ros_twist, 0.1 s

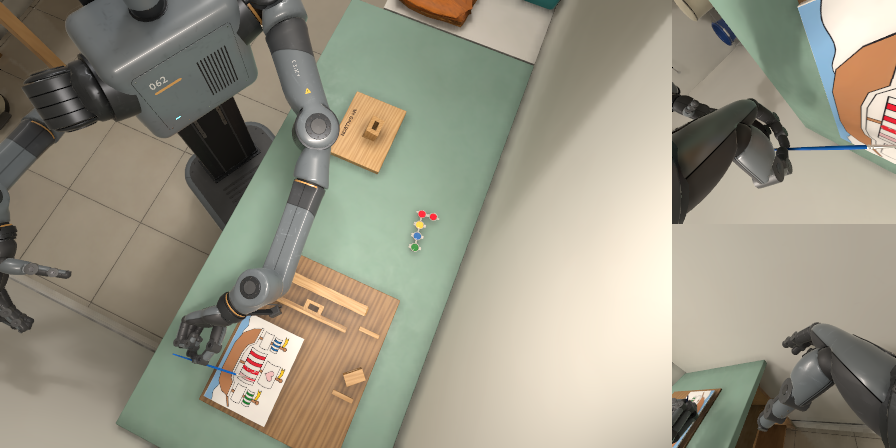R 283 -505 911, 82 29 -49, 33 -94 -1, 96, tips 17 -13 122, 29 106 124, 6 107 125, -18 107 121. L 559 -360 854, 51 -86 -7, 78 43 45, 0, tips 17 -38 107, 24 -50 109, 6 -44 69, -13 -41 61. Camera 675 -83 1654, -19 17 -97, 63 78 1

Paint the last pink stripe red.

right_twist: {linear: {x: 0.000, y: 0.000, z: 0.000}, angular: {x: 0.00, y: 0.00, z: 0.00}}
right_gripper: {position: 0.096}
right_thumb: {thumb_x: 0.000, thumb_y: 0.000, thumb_z: 0.000}
right_index: {index_x: 0.000, index_y: 0.000, index_z: 0.000}
right_middle: {middle_x: 0.000, middle_y: 0.000, middle_z: 0.000}
right_ring: {ring_x: 0.000, ring_y: 0.000, ring_z: 0.000}
left_twist: {linear: {x: -0.035, y: -0.016, z: -0.002}, angular: {x: 0.00, y: 0.00, z: 0.00}}
left_gripper: {position: 0.000}
left_thumb: {thumb_x: 0.000, thumb_y: 0.000, thumb_z: 0.000}
left_index: {index_x: 0.000, index_y: 0.000, index_z: 0.000}
left_middle: {middle_x: 0.000, middle_y: 0.000, middle_z: 0.000}
left_ring: {ring_x: 0.000, ring_y: 0.000, ring_z: 0.000}
